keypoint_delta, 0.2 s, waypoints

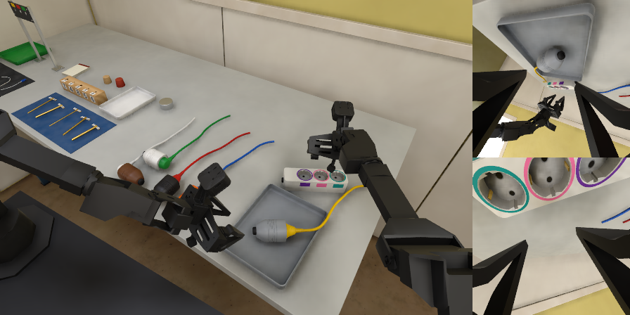R 251 575 603, 3 79 61, -100 -3 9, 66. L -16 542 354, 68 67 28, -45 9 89, 66. Camera 1480, -1 70 72, 100 2 0

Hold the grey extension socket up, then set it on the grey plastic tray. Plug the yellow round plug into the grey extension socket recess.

R500512506501500498501500498 L501500500502499496498500504
